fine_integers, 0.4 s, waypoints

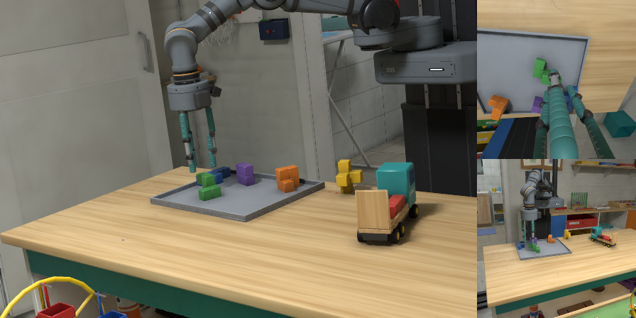R 628 -288 83, 0 1 -100, 68 -73 -1, 49. Base. Camera 1923 1074 533, -70 -67 -23, -66 74 -12
62846,-28788,8278,-29181,-11431,10,4861,0,0,0

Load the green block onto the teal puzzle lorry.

62414,-29117,4772,-29313,-11322,110,4861,1,6,0
